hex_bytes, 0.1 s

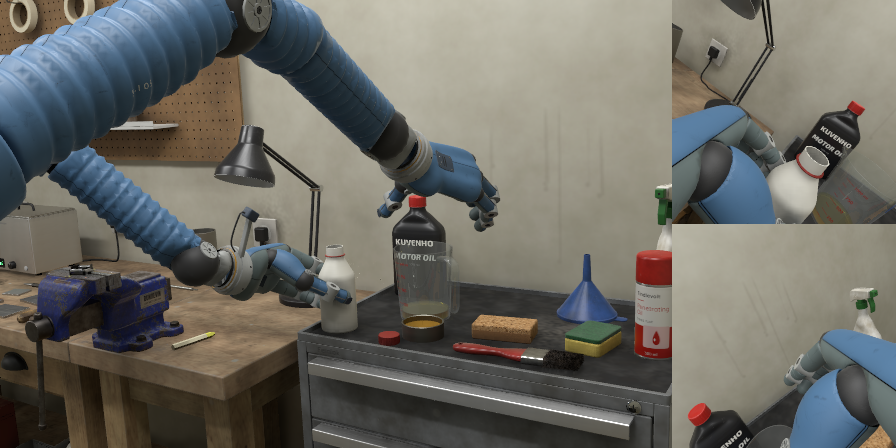R 170 250 1450, -13 64 76, 99 2 16, 149, tips 26 -13 198, 37 162 200, 7 163 200, -22 164 194. L -21 408 1460, 88 47 10, 11 0 -99, 63, tips 28 -29 198, 37 -118 200, 7 -119 199, -22 -114 194. Camera 490, -1 19 98, 100 6 0

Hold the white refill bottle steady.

8008008008008008000708017F07FE80D80D7F980680C7FA7F97738067FF8037FC7FC8097FBAFB800800800800800800800800800800800800
